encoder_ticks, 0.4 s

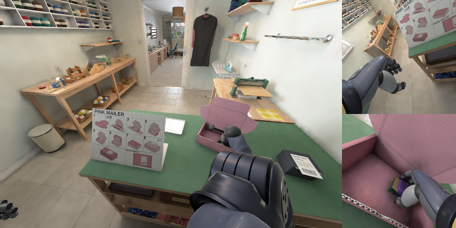R joints -30 22 60 112 16 -78 37, 188 -664 17, 1 -3 -100, 21 -98 3, 42, tips 15 25 123, 21 83 125, 5 82 125, -13 81 121, -27 81 109. L joints 44 60 -41 125 61 -66 21, 495 194 181, 11 -8 -99, -82 56 -14, 33, tips 15 -23 125, 21 -71 125, 4 -71 125, -13 -71 121, -27 -74 109. Torso joints 735. Base. Head -48 36. Camera 107 -60 613, 54 -60 -59, -74 -67 0
1706,2296,2729,3322,2233,1163,2466,42,15,25,123,21,83,125,5,82,125,-13,81,121,-27,81,109,2553,2727,1581,3471,2744,1302,2281,33,15,-23,125,21,-71,125,4,-71,125,-13,-71,121,-27,-74,109,735,0,0,2048,1502,2459

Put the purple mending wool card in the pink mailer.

1705,2292,2727,3320,2230,1170,2465,27,15,24,124,21,78,125,4,76,124,-13,77,121,-27,81,109,2555,2723,1580,3470,2743,1299,2282,33,15,-23,125,21,-70,125,4,-71,125,-13,-71,121,-27,-73,109,735,0,0,2048,1503,2459
